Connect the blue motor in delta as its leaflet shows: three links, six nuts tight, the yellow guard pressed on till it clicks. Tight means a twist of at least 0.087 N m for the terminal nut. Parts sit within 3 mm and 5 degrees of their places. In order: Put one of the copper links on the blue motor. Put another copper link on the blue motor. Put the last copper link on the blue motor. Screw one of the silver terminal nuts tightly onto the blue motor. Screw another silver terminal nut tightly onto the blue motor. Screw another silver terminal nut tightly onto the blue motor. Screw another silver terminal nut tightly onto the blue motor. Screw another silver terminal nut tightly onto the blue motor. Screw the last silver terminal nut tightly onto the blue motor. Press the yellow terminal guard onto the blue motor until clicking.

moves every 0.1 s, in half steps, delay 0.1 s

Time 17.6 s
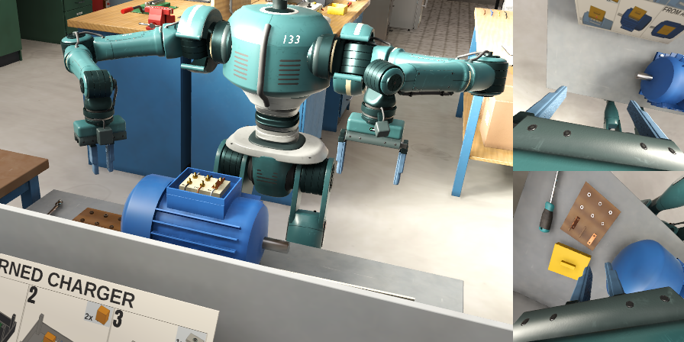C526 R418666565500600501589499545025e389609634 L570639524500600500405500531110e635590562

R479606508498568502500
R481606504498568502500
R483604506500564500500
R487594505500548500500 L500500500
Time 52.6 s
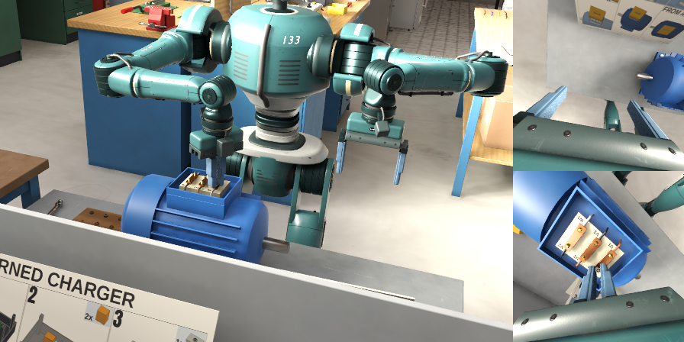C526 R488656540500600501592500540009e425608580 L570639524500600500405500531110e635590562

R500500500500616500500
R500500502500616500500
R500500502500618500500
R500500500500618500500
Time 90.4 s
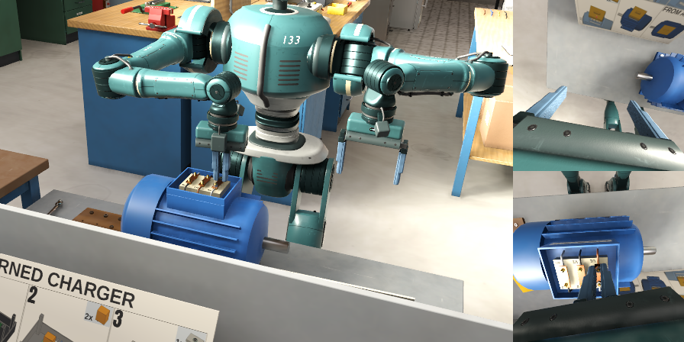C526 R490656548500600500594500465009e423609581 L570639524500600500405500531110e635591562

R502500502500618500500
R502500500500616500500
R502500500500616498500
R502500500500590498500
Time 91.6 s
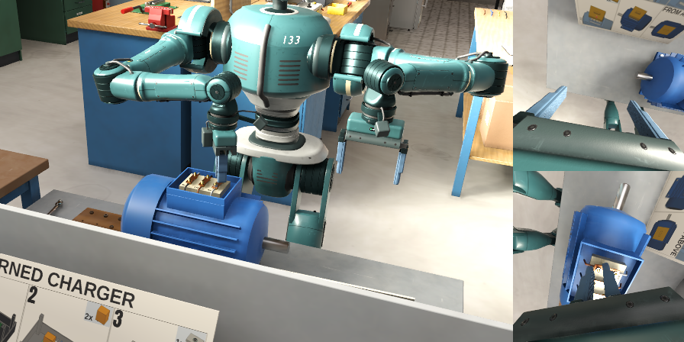C526 R490656548500600500538500408016e424611581 L570639524500600500405500531110e635591562

R500500500500384500500
R498500500500384500500
R500498500502384500500
R500498500502382500500
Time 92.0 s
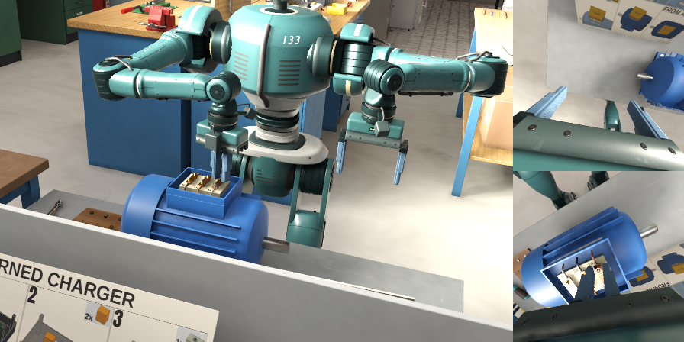C526 R490656548500600500591500459016e424610581 L570639524500600500405500531110e635591562

R500500500500384500500
R500500500500384500500
R500500500500384500500
R500500500500384500500
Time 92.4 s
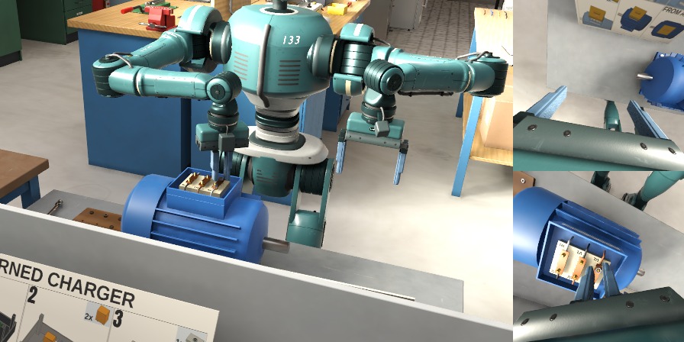C526 R490656548499600500590500543016e424608581 L570639524500600500405500531110e635591562

R500500500500382500500
R500500500500382500500
R500500500502384500500
R500500500502384500500
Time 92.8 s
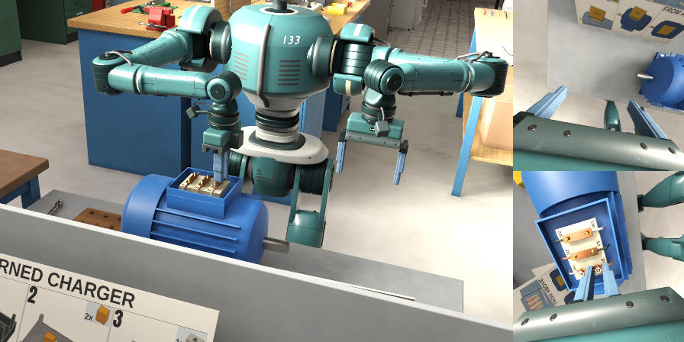C526 R490656548499600500524500597016e423606581 L570639524500600500405500531110e635591562

R500500500500384500500
R500500500500384500500
R500500498500384500500
R500500498500384500500
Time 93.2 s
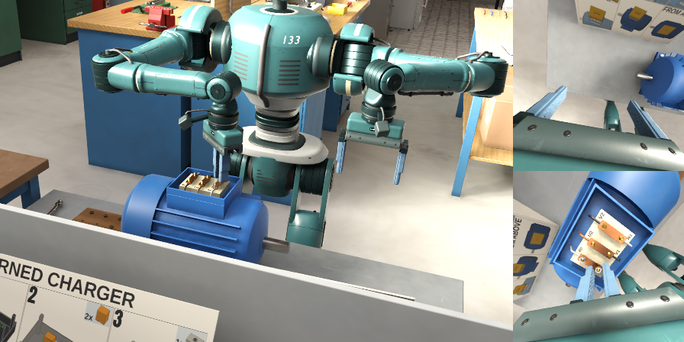C526 R491656548500600500433500574016e423605581 L570639524500600500405500531110e635591562

R498500500500384500500
R500500502502382500500
R500500500502382500500
R500500500500384500500
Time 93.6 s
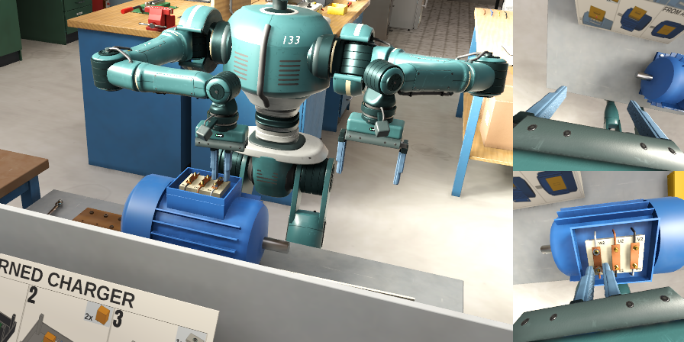C526 R490656548500600500400500507016e423604581 L570639524500600500405500531110e635591562

R500500500500384500500
R500500500500410500500
R500500500500456500500
R500500500
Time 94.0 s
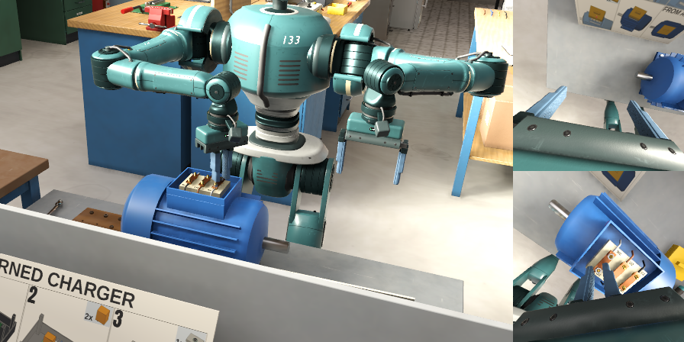C526 R490656548500600500420500439016e423603581 L570639524500600500405500531110e635591562

hold
hold
R500500500500500500484
hold
hold
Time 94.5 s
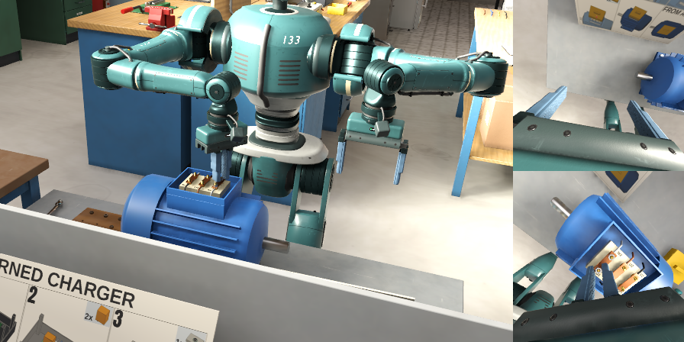C526 R490656548500600500422500438010e423603581 L570639524500600500405500531110e635591562

hold
R500500500500526500500
R500500500500572500500
R500500500500604500500
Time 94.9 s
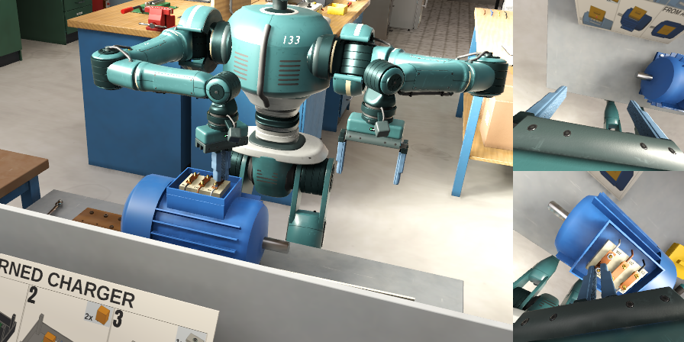C526 R490656548500600500409500459009e423603581 L570639524500600500405500531110e635591562

R500500500500616500500
R500500500500618500500
R500500500500616500500
R500500500500616500500
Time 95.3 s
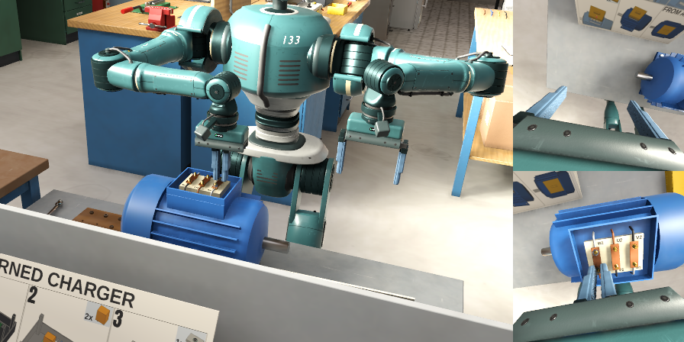C526 R490656548500600500406500533009e423604581 L570639524500600500405500531110e635591562

R500500500500616500500
R500500500500616500500
R500500500498616500500
R500500500498618500500
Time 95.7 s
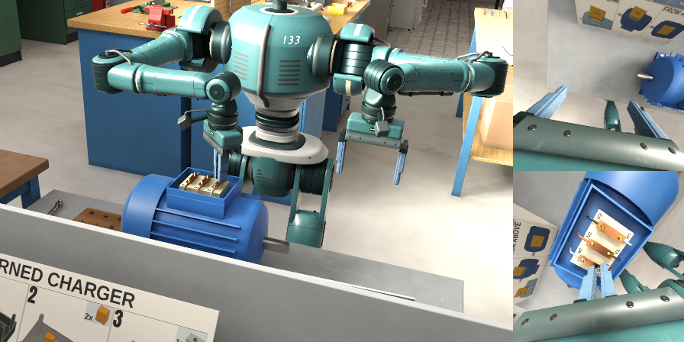C526 R490656548500600500465500594009e423605581 L570639524500600500405500531110e635591562

R500500500500616500500
R500500500500616500500
R500500500500618500500
R500500500500618500500e500500500
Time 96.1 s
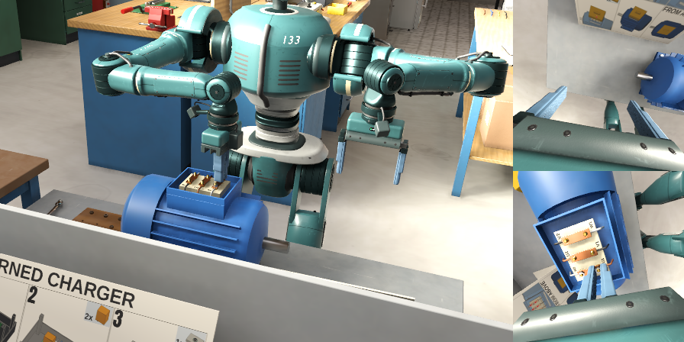C526 R490656548500600501558500581009e423607581 L570639524500600500405500531110e635591562

R500500500500616500500
R500500500500616500500
R500500500500616500500
R500500500500616500500
